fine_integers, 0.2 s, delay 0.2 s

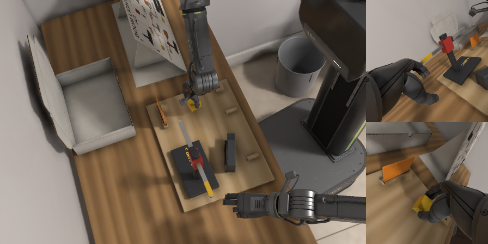R 474 -162 71, 0 22 -98, 3 -98 -22, 30, tips 13 19 104, 20 61 105, 5 61 105, -8 33 49, -18 33 45. L 542 214 149, 15 -36 -92, -84 45 -31, 52, tips 13 -7 104, 20 -71 105, 5 -72 105, -9 -34 55, -18 -33 50. Base. Camera 769 477 1289, -17 -43 -89, -87 49 -7
47406,-16199,7135,-29201,-432,-7,2976,1310,1903,10415,2012,6147,10549,497,6132,10525,-800,3331,4937,-1792,3329,4475,54183,21407,14875,15040,-26343,6062,5167,1260,-726,10425,2003,-7136,10527,514,-7169,10529,-853,-3428,5496,-1797,-3286,5013,0,0,0

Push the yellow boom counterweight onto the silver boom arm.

46784,-11030,4183,-28936,-5179,505,1494,1481,4040,9747,1880,4871,10249,457,4872,10118,-800,3432,4760,-1781,3433,4293,54207,21469,14841,15043,-26347,6060,5154,1263,-715,10425,2003,-7153,10527,513,-7185,10532,-855,-3428,5471,-1738,-3288,4935,-8,-8,-2
